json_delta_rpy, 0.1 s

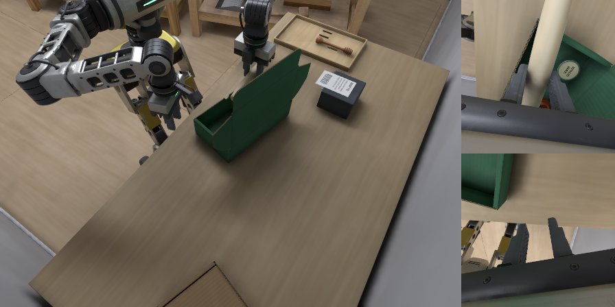R 468 -213 1060, 0 0 -100, 50 -86 0, 30. L 473 86 1035, 0 1 -100, 97 25 0, 31. Base. Camera 947 -458 1696, -39 37 -84, 69 72 0

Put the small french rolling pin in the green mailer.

{"left": {"position": {"x": 2.5, "y": -22.9, "z": -5.0}, "rotation": {"roll": 0.1, "pitch": 0.0, "yaw": -4.0}, "grip": 0.00}}
